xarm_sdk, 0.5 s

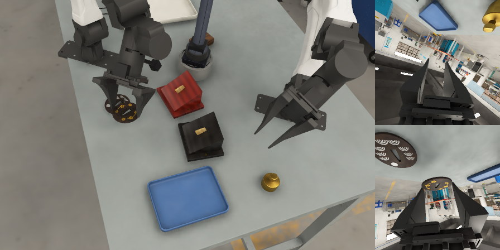R 258 -105 864, 65 -1 -76, 5 100 3, 65. L 286 223 948, 77 -49 -40, 41 87 -28, 38. Camera 732 135 1524, -58 -11 -80, -29 95 9
right.set_servo_cartesian([258.1, -105.5, 864.0, 178.1, 40.9, 175.8])
right.set_gripper_position(741)
left.set_servo_cartesian([286.2, 223.4, 947.6, -144.9, 60.6, -173.6])
left.set_gripper_position(431)

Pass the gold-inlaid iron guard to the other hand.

right.set_servo_cartesian([237.5, -103.2, 876.8, 180.4, 46.5, 195.0])
right.set_gripper_position(628)
left.set_servo_cartesian([284.9, 184.9, 958.0, -136.6, 51.4, -172.9])
